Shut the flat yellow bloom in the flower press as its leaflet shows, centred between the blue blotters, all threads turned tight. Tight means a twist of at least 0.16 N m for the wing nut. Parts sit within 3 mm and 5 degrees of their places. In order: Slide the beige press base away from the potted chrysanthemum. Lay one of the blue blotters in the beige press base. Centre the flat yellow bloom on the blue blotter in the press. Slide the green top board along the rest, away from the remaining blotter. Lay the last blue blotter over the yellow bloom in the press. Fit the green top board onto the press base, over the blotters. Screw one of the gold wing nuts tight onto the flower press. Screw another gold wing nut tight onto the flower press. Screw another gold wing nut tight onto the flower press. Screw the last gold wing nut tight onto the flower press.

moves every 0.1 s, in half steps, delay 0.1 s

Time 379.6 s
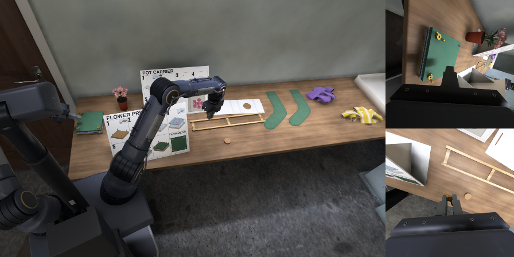C552 R541739460500600499576501565012e484656415 L361768468570566529561425525000e312687385

R447404511499452502500 L503502499500498500500
R435414512499454502500 L503500499
R424422512500454500500 L503500499
R413430513502452501500 L503500499
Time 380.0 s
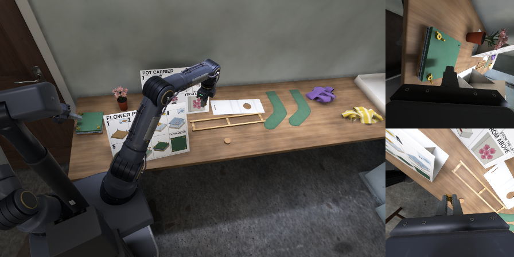C552 R528720463499600499548501588012e479648407 L361769468570566529561425526000e312687385

R406442512501452503500 L503502499
R399454514499452502500
R396468512499454502500 L503500499
R391478512502452501500 L503500499
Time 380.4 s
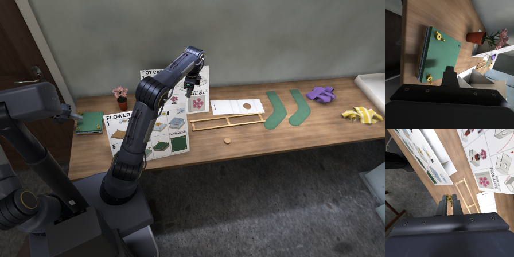C552 R507708467499600499513501599012e474642398 L362769468570566529561425526000e312688386

R391488512502452501500 L503500499
R389498511501452503500 L503500499
R390508509499454502500 L503502499
R389516511500454500500 L503502497
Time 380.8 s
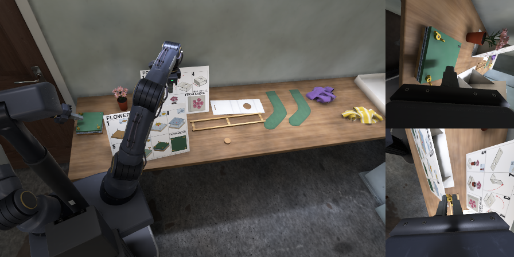C552 R484707470499600499476501597012e472640393 L363770468570566529560425526000e313688386

R391522512502452501500 L503500497
R395528509501452503500 L503500499
R395532509501454503500 L503500499
R397538510502452501500 L503502499
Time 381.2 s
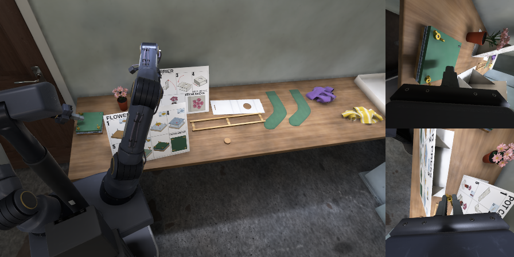C552 R460712473499600498443501582012e470640396 L364770469570566529560425525000e313688387

R397544508502452501500 L503502499
R402548508502454501500 L503502499
R405552510502454501500 L503500499
R405556510502452501500 L503500499
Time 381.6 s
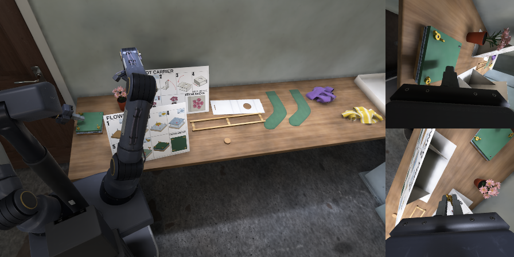C552 R438723475499600499418500557012e464642403 L364771469570566529561425525000e313689387

R410558510502452501500 L503502499
R410562510502452501500e452526553 L503502497
R414562511502454501500 L503502499
R416568510502452501500 L503502499
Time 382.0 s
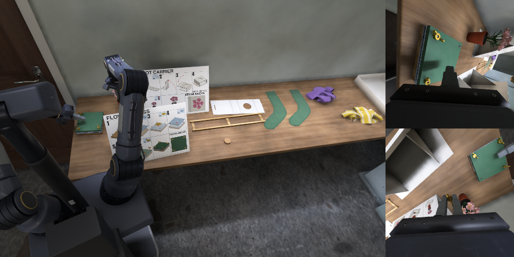C552 R417736478499600499403500523012e456647414 L365772469570566529561425525000e313689387

R421572510502452501500 L503502499500498500500
R421574510502452501500 L503500499
R424576512502454501500 L503500499
R429580512500454500500 L503502499
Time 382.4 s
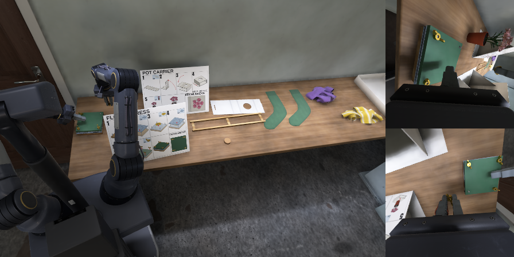C552 R400753481500600499401500486012e445656426 L365772469569566530560425526000e314690388

R431580511500454500500 L503502499
R443572509502458501500
R455558508502466501500 L502500496
R472540505502478501500 L502500496
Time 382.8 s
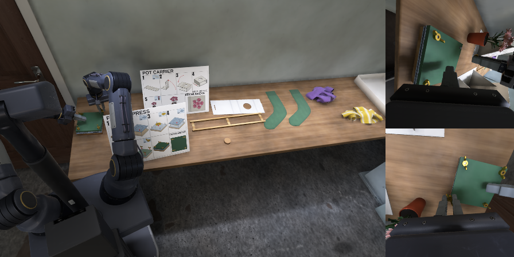C552 R386770484500600499411500454012e435669436 L366773470569566530560425526000e314690388

R487520501502490501500
R496506500502496501500 L501498498
R498500499
R501498498500500500500
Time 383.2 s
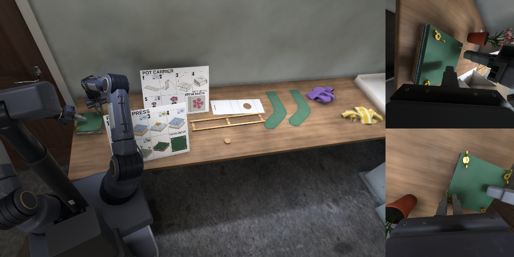C552 R382774484500600500415500447012e431674438 L366773470569566530560425526000e314690388

hold
hold
hold
L501498498
L503498499
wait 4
R500500500500498500500
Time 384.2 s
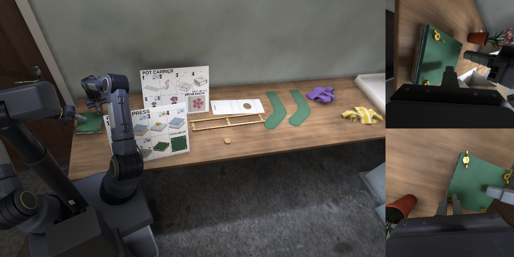C552 R383774484500600500415500447012e431674438 L366773470569566530560425526000e314690388

R498502504500496500500
R497504507500494500500
R497504507500492500500
R498504505500492500500
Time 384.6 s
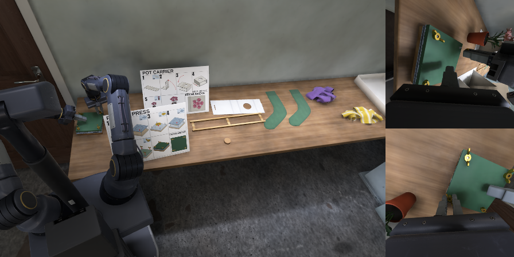C552 R382775486500600500417500445012e431676439 L366773470569566530560425526000e314690388

R498504505500494500500
R495504506502494501500
R496502505502494501500
R499502502
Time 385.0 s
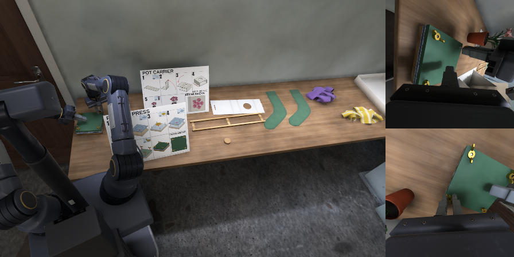C552 R381776488500600500420500440012e430678440 L366773470569566530560425526000e314690388

R500504500
R498504499
R501504498
R501506498
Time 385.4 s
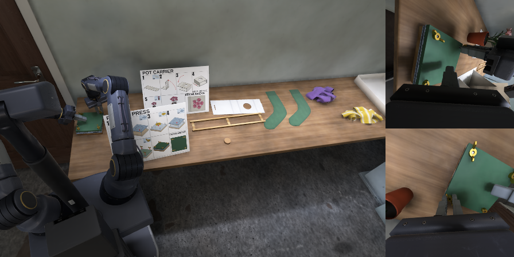C552 R381778488500600500420500440012e430679441 L366773470569566530560425526000e314690388

R501508498
R501506498
hold
R501502498
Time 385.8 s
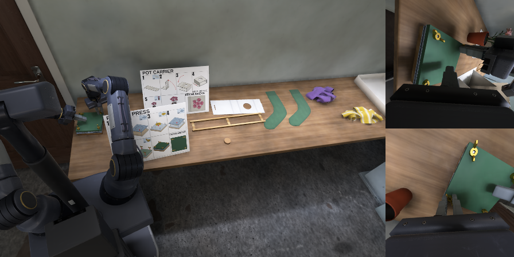C552 R381779488500600500420500440012e430680441 L366773470569566530560425526000e314690388

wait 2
R501502498500546500500 L501506498
R501502498500592500500 L501514498
R501502498500610500500 L499522497
R501502498500610500500e469494486 L501522498
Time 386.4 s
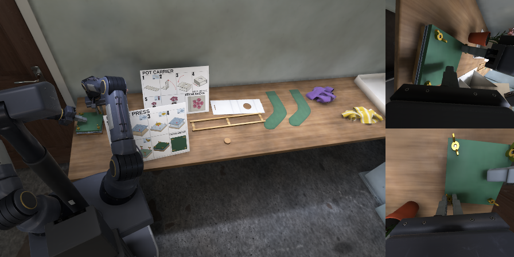C552 R381779488500600500402500480012e428679440 L366776470569566530560425526000e314691389

R501502498500612500500 L501518498
R501502498500614500500 L501512498
R503502499500614500500 L501506498
R503502499500612500500 L501502498
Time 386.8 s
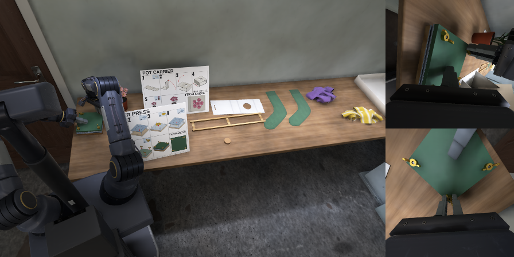C552 R381779488500600500419500559012e422677437 L366779470569566530560424526000e314695389

R503502499500612500500
R503502499500612500500
R503502497500614500500 L501502498
R503502497500614500500e462502483
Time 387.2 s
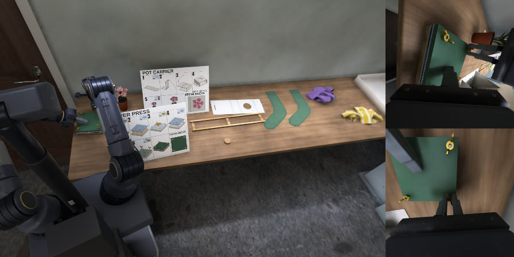C552 R381779488500600500490500599012e417676434 L366779470569565530560424526000e314695389

R503502497500610500500
R503502497501614498500
R503502497500614500500
R503502497500612500500
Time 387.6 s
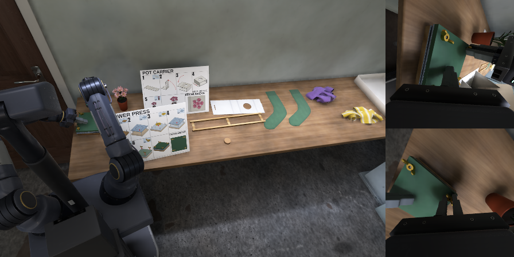C552 R381779488500600500567500574012e410675430 L366779470570565530560424526000e314695389

R503502497500612500500
R502502496500612500500
R502502496498612499500
R502502496500612500500
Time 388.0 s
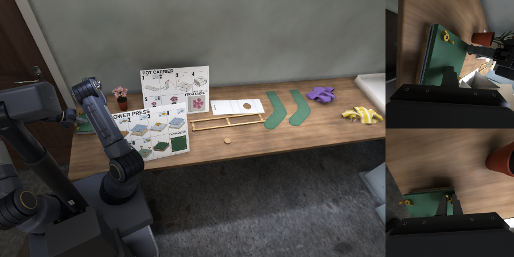C552 R381779488500600501600500501012e404676427 L366779470570565530560424526000e314695389

R502502496500614500500
R502502496500614500500e467520485
R502502496500610500500
R502502496500612500500
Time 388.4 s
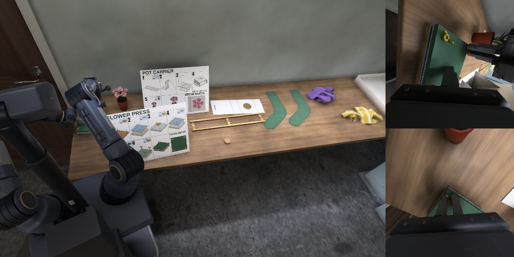C552 R381779488500600501567500426012e398679423 L366779470570565530560424526000e314695389

R502502496500614500500
R501502498500612500500
R501502498500612500500
R501502498500612500500e473526488
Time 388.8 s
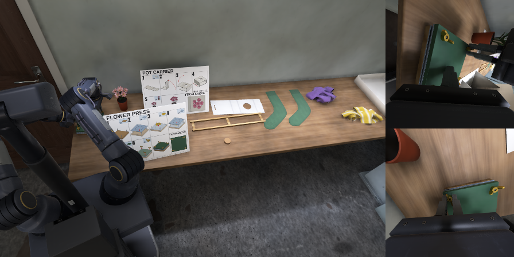C552 R381779488500600500489500401012e393682420 L366779470570565530560424526000e314695389

R501502498500612500500
R501502498502612501500
R501502498502612501500
R501502498500604500531
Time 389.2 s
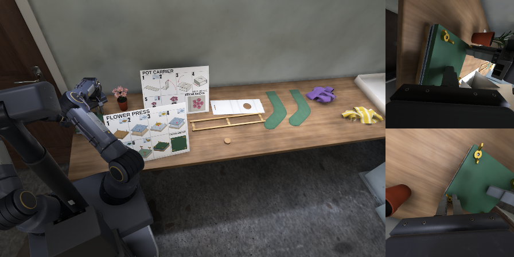C552 R381779488500600500419500442012e388686418 L366779470570565530560424526000e314695390

R501502498500564500500
R503502499500526500500
hold
hold
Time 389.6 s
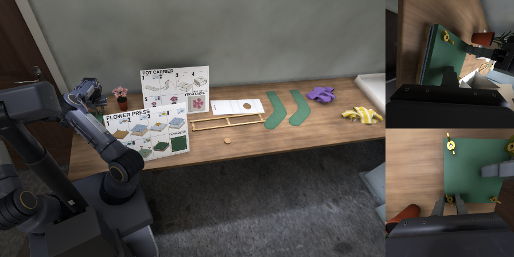C552 R381780488500600500403500477033e386688417 L366779470570565530560424526000e314695390

hold
R501498498500492500500
R501498498500452500500e503502503
R501498498500412500500
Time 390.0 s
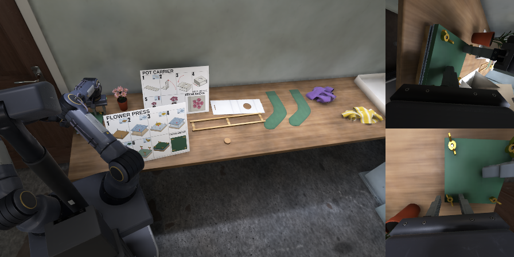C552 R381780488500600500404500471043e386688417 L366779470570565530560424526000e314695390

R501498498500394500500
R501498498500390500500
R501498498500388500500
R501498498500388500500
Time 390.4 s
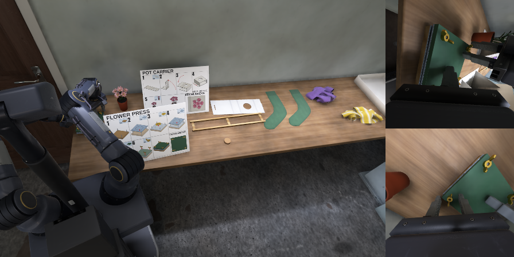C552 R381780488500600500454500411043e389685418 L366779470570565530560424526000e314695389

R501498498500390500500e518490515
R501500498500388500500
R501500498500390500500
R503498499498390499500
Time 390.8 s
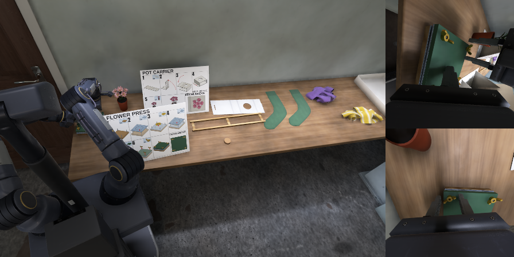C552 R381780488500600501536501407043e394681421 L366779470570565530560424526000e314695389

R501498498500390500500
R501498498500390500500
R501498498498392499500e522496514
R503498499498390499500
